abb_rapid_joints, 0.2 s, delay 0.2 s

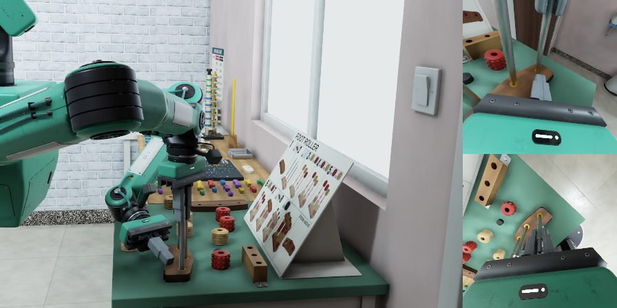R joints 115 39 -110 120 -75 78 111, 474 -143 143, 0 0 -100, -57 -82 0, 11. L joints 97 9 -131 127 -11 -62 -62, 443 -116 32, 57 -72 -39, -79 -62 -1, 0. Torso joints 499. Camera 499 -1319 523, 6 98 -20, 100 -6 3
T_ROB_R: MoveAbsJ [114.7,39.4,-109.9,120.2,-75.4,77.7,110.7], vmax, fine, tool0;
T_ROB_R: g_MoveTo 11.2;
T_ROB_L: MoveAbsJ [96.8,8.8,-130.8,127.1,-11.4,-61.8,-61.6], vmax, fine, tool0;
T_ROB_L: g_MoveTo 0.0;
Set_torso [499.0];

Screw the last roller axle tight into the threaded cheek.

T_ROB_R: MoveAbsJ [114.7,39.4,-109.9,120.2,-75.3,77.7,111.1], vmax, fine, tool0;
T_ROB_R: g_MoveTo 26.2;
T_ROB_L: MoveAbsJ [96.8,8.6,-131.0,126.7,-10.4,-61.1,-61.6], vmax, fine, tool0;
